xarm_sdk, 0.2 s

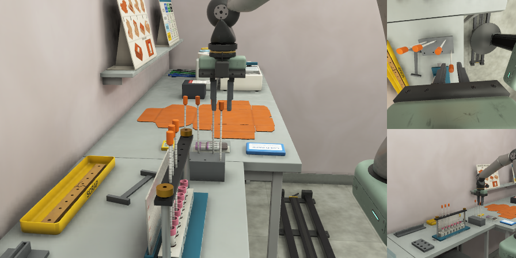R 473 -69 203, 0 0 -100, -100 0 0, 26. Camera 451 895 442, 9 -95 -30, -100 -9 0
arm.set_servo_cartesian([473.3, -68.8, 202.9, 179.9, 0.1, -89.8])
arm.set_gripper_position(202)

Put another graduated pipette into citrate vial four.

arm.set_servo_cartesian([474.4, -68.7, 202.7, 179.9, 0.1, -89.9])
arm.set_gripper_position(79)
